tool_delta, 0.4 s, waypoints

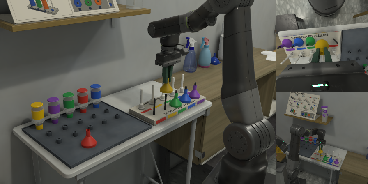R 135 473 1258, 0 100 0, -72 0 -69, 15. Base. Camera 641, 1 39 92, 100 -2 0

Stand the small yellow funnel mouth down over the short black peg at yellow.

R500500543500500500498 B500500500
